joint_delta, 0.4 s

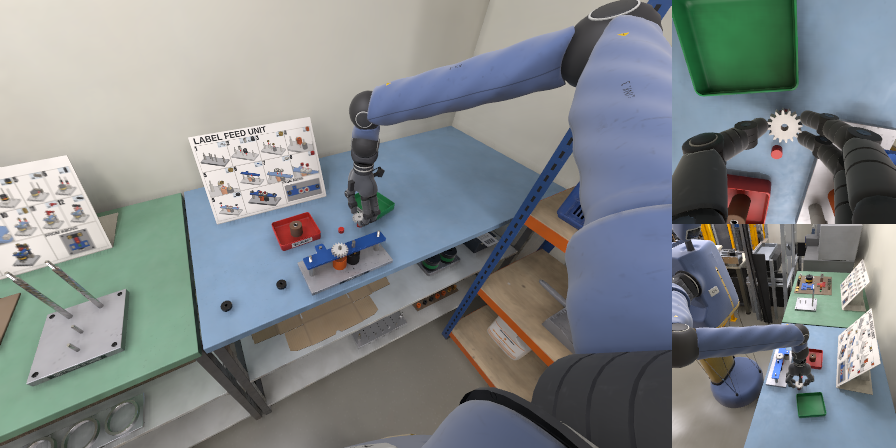R joints 109 44 -125 103 -67 8 -47, 760 -324 54, 0 0 -100, -97 -24 0, 40, tips 0 -33 176, 15 30 178, -15 30 178. Torso joints 704. Base. Camera 136 -33 674, 68 -22 -70, -32 -95 0

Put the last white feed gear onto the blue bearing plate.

R562517526594456529594485t500505498i500496499m500495499 B500500500
